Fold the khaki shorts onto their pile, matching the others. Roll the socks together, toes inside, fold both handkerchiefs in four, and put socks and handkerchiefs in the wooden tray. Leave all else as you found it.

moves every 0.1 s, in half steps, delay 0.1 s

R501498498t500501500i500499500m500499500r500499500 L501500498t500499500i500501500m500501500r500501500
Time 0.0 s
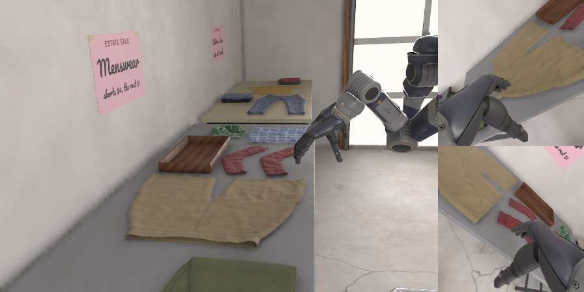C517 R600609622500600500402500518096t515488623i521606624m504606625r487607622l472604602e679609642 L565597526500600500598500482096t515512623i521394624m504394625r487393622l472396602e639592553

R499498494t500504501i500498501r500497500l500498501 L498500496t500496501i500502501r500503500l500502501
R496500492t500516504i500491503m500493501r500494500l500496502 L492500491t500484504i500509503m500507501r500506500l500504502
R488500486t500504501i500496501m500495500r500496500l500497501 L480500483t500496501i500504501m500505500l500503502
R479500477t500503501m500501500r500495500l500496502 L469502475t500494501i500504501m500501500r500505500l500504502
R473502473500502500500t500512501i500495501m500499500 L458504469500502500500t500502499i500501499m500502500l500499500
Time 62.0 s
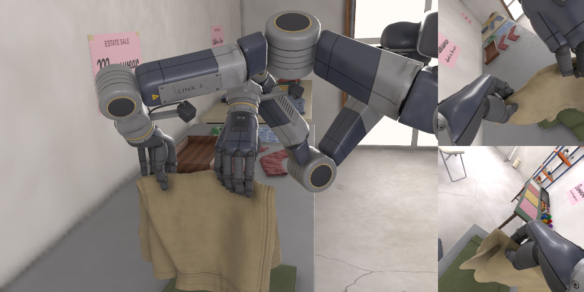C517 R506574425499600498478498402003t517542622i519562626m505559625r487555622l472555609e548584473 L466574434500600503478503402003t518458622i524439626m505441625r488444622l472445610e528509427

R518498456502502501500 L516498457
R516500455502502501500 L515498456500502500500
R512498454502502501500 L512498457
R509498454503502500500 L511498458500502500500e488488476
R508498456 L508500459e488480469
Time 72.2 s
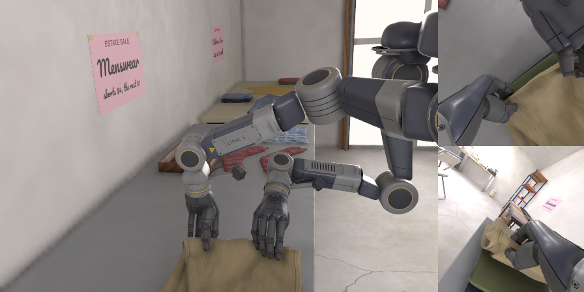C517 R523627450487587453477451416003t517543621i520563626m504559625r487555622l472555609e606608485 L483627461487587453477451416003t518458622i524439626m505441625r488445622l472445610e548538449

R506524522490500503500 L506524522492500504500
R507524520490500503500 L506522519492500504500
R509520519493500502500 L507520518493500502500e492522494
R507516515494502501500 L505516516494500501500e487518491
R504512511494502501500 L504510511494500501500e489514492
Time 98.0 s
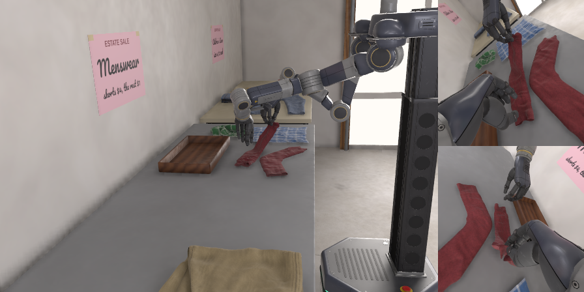C517 R556614704498600499420497439000t515549620i522559626m503557625r487551622l472554609e638606709 L524622655501600503482503402023t512472623i524435627m503435626r487436621l472434609e588560646

L497526515500514500500t501507500i498493499m501493499r500492500l500492500
L498528513502514501500t501501500i498498499m500498499r500498500l500498500
L498530513502512501500t501506500i499493500m500493500r500493500l500493500
L497532510500510500500t501502500i499498500m500497500r500498500l500497500
L498532509500506500500t501507501i499493500m500493501r500493500l500493500
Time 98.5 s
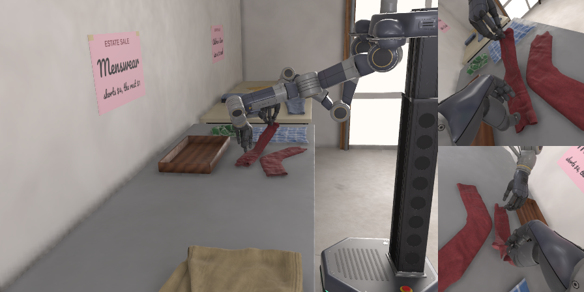C517 R556614704498600499420497439000t515549620i522559626m503557625r487551622l472554609e638606709 L522630660501600503470503405037t514479624i522427626m504427625r487427622l472425610e584562640

L500534507t501502500i499498499m500498500r500498500l500498500
L500536507502502501500t501505500i500495500m500495500r500495500l500495500
L501536506
L502532504t500503500
L502528501
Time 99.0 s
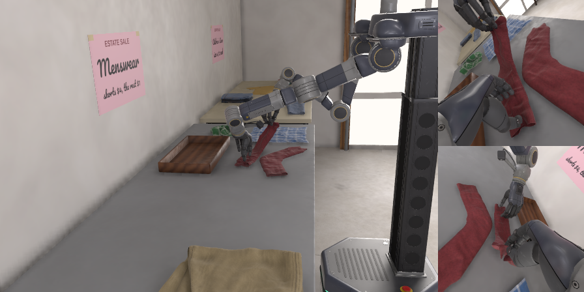C517 R556614704498600499420497439000t515549620i522559626m503557625r487551622l472554609e638606709 L522640662501600503467503406049t515485624i521421626m504421625r487421622l472418610e580564632

L502520501
L503510500
L503504500499502502500
L504502498
L504502498500500500500
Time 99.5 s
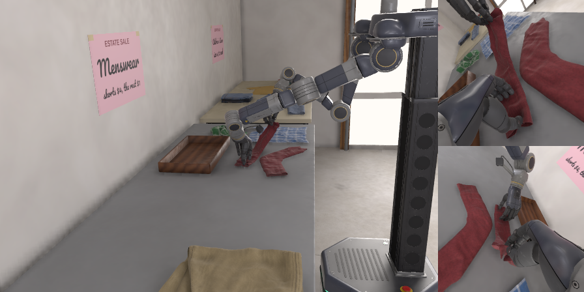C517 R556614704498600499420497439000t515549620i522559626m503557625r487551622l472554609e638606709 L521644662501600502466502406051t516486624i521421626m504420625r487420622l472418610e578565626

hold
hold
Lt499498500i500502500m500502500r500501500
Lt499494500i500503500m500501500r500506500l500506499
L506502499t500489499i500505499m500503499
Lt500487498i500506499m500503499r500505500l500505500
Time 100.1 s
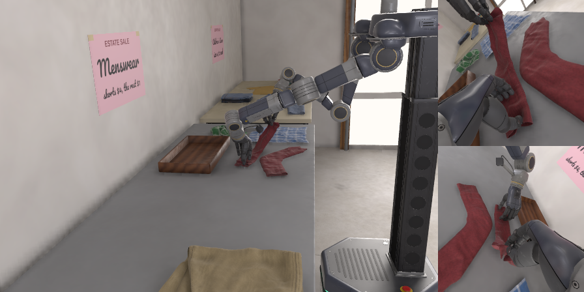C517 R556614704498600499420497439000t515549620i522559626m503557625r487551622l472554609e638606709 L521644662501600502467502406048t516485624i521422626m504422625r487422622l472420610e577565625

Lt500492499m500503500r500503500l500503500
Lt500496500i500503500m500503500r500503500l500503500
L506500499t500500501r500503500l500503500
Lm500502500r500503500l500503500
L507500500r500503500l500503500
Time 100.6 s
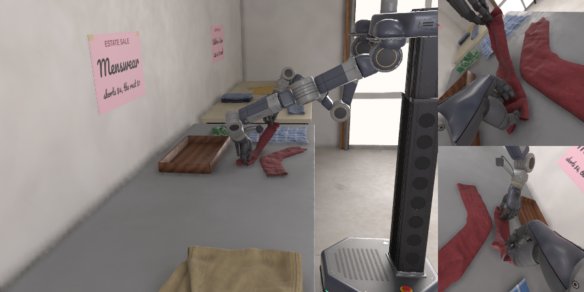C517 R556614704498600499420497439000t515549620i522559626m503557625r487551622l472554609e638606709 L521644663501600502467502406032t515474623i521428625m504426625r487429622l472427609e577565625

Li500501500m500502500
Lt500499500i500502500r500502500l500502500
L506502499
L506502502t500496499i500503500m500502500
Lt500492498i500505499m500503500r500501500
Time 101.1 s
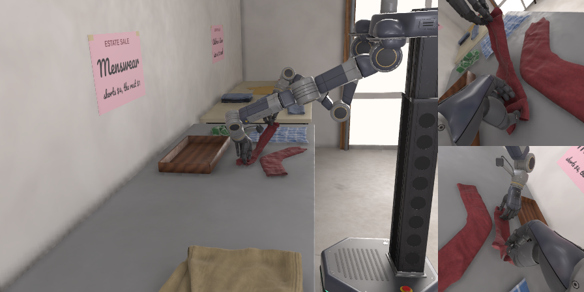C517 R556614704498600499420497439000t515549620i522559626m503557625r487551622l472554609e638606709 L521644663501600502467502406030t515474624i521430625m504428625r487433622l472431609e578565626

Lt501492498l500501500
Lt500496500r500502500l500502500
Li500501500m500501500
Lt500498500i500502500m500502500r500502500l501502500
L506500499m500502500
Lt500495499i500504500m500503500r500502500l500502500
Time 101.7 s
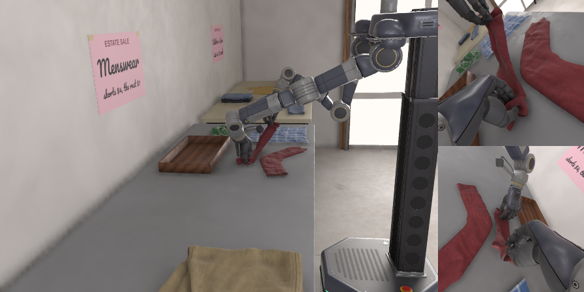C517 R556614704498600499420497439000t515549620i522559626m503557625r487551622l472554609e638606709 L522645663501600502466502406018t516466622i521434624m504432624r487435622l472433609e578565626

Ll500502500
L506498499t500496500i500503500m500502500r500502500l500502500
Lt500497500i500503500m500502500r500502500l500502500
L506500499t500499500m500502500r500503500l500503500
Lm500502500r500503500l500503500
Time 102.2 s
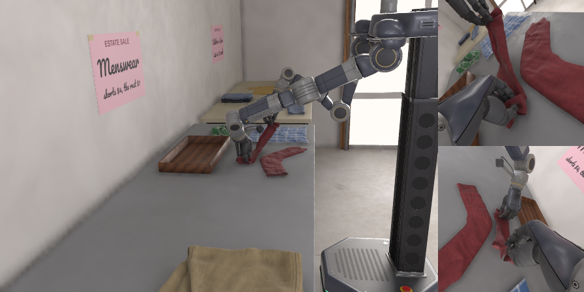C517 R556614704498600499420497439000t515549620i522559626m503557625r487551622l472554609e638606709 L522645664501600502466502406010t516461622i521439624m504435624r487438622l472436609e578565626

Lt500499500i500502500m500502500
L506500499
Lt500496499i500503499m500502500r500501500l500501500
L504500501t501495499i500503499m500502500r500502500l500502500
Lm500502500
Li499503500
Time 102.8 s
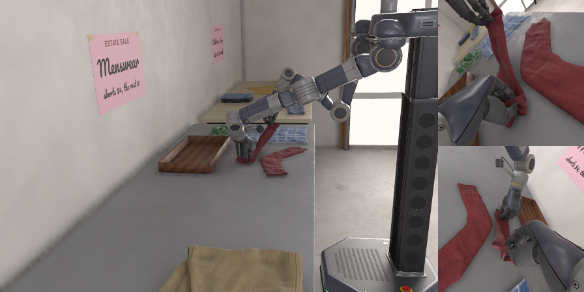C517 R556614704498600499420497439000t515549620i522559626m503557625r487551622l472554609e638606709 L522645664501600502466503406005t516460622i521441624m504439624r487441622l472440609e578565626

Lt500495499m500502500r500501500l500501500
L506498499i500504499r500501500l500501500
L504500501m500502500r500502500l500502500
L504500501t501494498i500505499m500502500
Lm500502500
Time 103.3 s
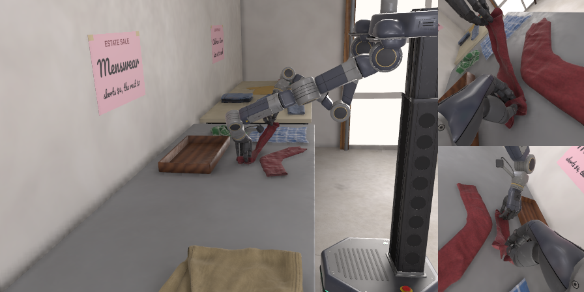C517 R556614704498600499420497439000t515549620i522559626m503557625r487551622l472554609e638606709 L522644665501600502466502406003t515459622i521442624m504441624r487444622l472442609e578565627

L506500499r500501500l500501500
Lt501493498m500502500r500501500l500501500
Li500505498m500502499
L504500501r500501500l500501500
Lt501492497m500502499r500501500
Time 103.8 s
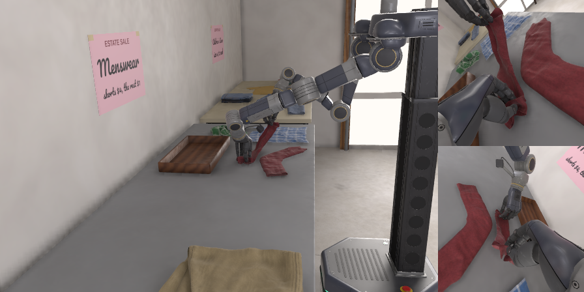C517 R556614704498600499420497439000t515549620i522559626m503557625r487551622l472554609e638606709 L522644665501600502467502406002t516460623i521443625m504442624r487446622l472444609e578565627

hold
L506500499
hold
hold
hold
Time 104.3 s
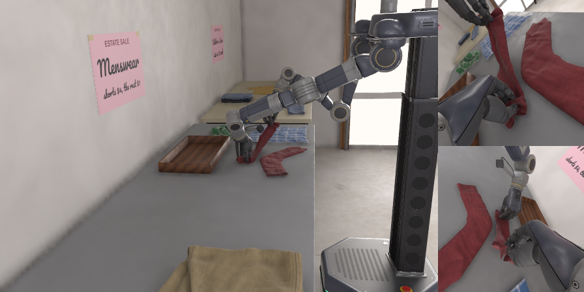C517 R556614704498600499420497439000t515549620i522559626m503557625r487551622l472554609e638606709 L522644665501600502467502406002t516459623i521443624m504442624r487446622l472444609e578565627

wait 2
L506496499
L506490499
L504478498
L504468495
L505462494
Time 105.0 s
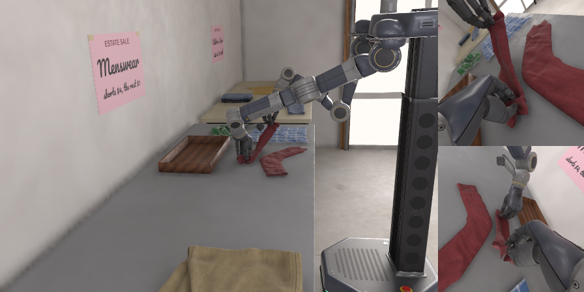C517 R556614704498600499420497439000t515549620i522559626m503557625r487551622l472554609e638606709 L522641665501600502466502406002t516459623i521443624m504442624r487446622l472444609e580565630

L504460491e507484525
L504458488
L504458488
L503460485500498500500
L503462482500496500500
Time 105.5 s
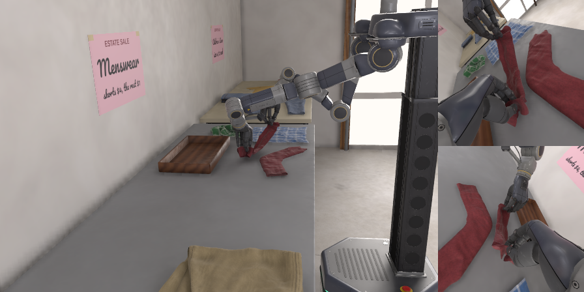C517 R556614704498600499420497439000t515549620i522559626m503557625r487551622l472554609e638606709 L523631662500600502467502406002t516459623i521443624m504442624r487446622l472444609e583562638

L504462481500490500500
L507464478500482500500
L508466476500478500500
L507468473500478500500e512488521
L509470472500480500500i499505499
